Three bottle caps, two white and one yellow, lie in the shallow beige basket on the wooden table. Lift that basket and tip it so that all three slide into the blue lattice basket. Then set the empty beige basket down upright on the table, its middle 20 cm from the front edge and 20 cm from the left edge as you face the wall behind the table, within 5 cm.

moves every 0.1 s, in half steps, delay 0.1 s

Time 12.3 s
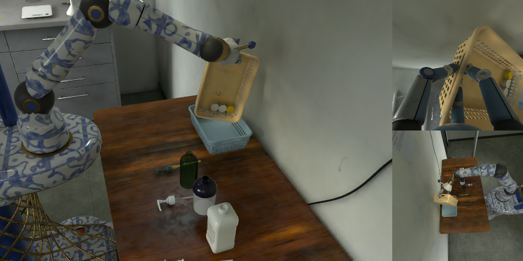C536 R542628546540538583472592472000t500492645i504504646m495504645e440575488

R501502498534514518500t500528480
R502506497534512518500
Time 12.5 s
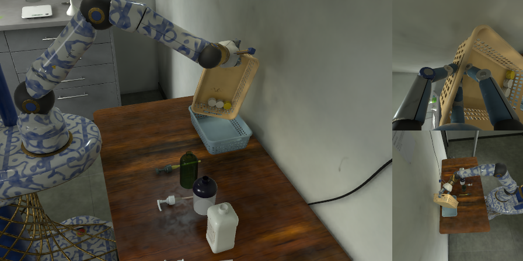C536 R542628546543530585465592484000t500492645i504504646m495504645e441575486

R508508491535512516500
R512510484534514518500
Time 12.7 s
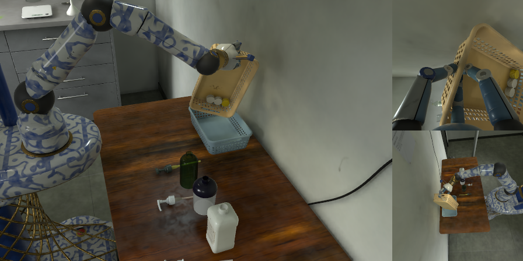C536 R543628546545523587459591497000t500492645i504504646m495505645e442576485

R516512477534514518500
R518516469534512518500
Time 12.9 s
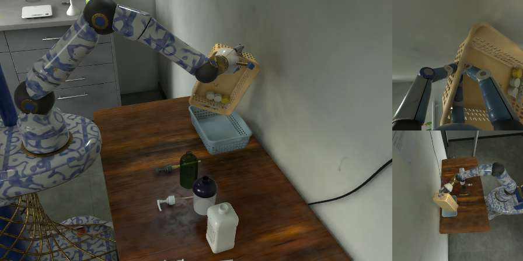C536 R544629544548515586453588510000t500492645i504504646m495505645e444577483

R520520463535512516500
R517522464533514515500
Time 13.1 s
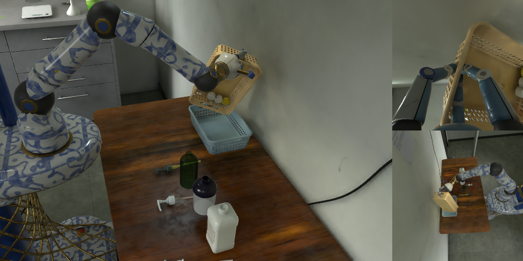C536 R547631540551508586449583523000t500492645i505504646m495505645e446580481

R513524461532514517500
R509524466532512517500
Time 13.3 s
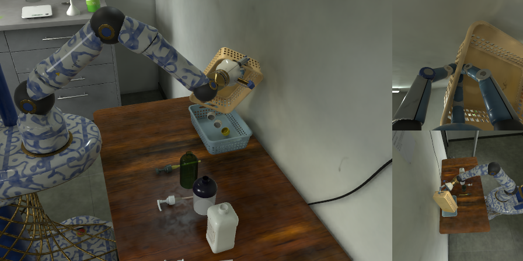C536 R549633536555501583446577535000t500492645i505503646m495505645e449582479

R507522472529510515500
R504514481522508510500
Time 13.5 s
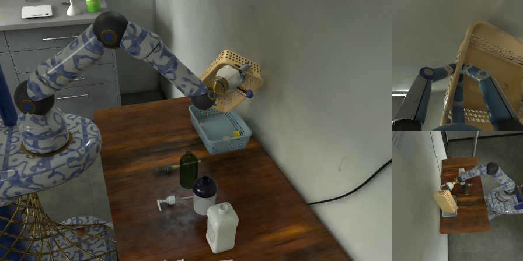C536 R550636532559495581443569545000t500492645i505503646m495505645e450584477

hold
R499502497503502502500
